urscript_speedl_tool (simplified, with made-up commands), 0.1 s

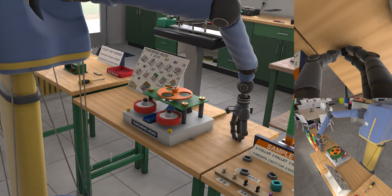R 469 767 1485, 1 100 0, -11 0 99, 11, tips 0 -17 175, 15 17 177, -15 16 177. Base. Camera 1548, 1 36 93, 100 -3 0

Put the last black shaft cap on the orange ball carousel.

speedl(in_tool([0.002, 0.004, -0.109, 0.00, 0.00, 0.00]), a=5)
rq_move(255)
set_thumb([0.000, -0.040, 0.025])
set_index([0.000, 0.034, 0.015])
set_middle([0.000, 0.029, 0.014])
set_base([0.000, 0.000, 0.00])
